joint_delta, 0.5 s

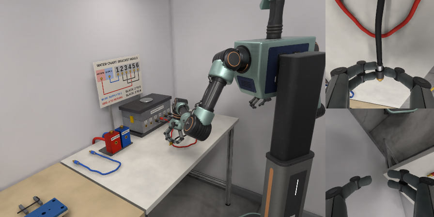R joints -16 7 137 4 -99 -86, 384 -258 144, 37 -3 -93, 1 100 -3, 30, tips 0 -24 129, 12 23 130, -12 23 131. L joints -17 34 117 17 -103 46, 319 419 62, -6 29 -96, -83 -54 -11, 11, tips 0 15 129, 12 -12 130, -12 -14 130. Torso joints 853. Base. Camera -749 845 689, 89 -32 -34, -36 -93 -6

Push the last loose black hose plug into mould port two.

R500500500500500500501t500500500i500500500m500500500 L500537529540484519489t500486492i500511494m500511494 B500500500
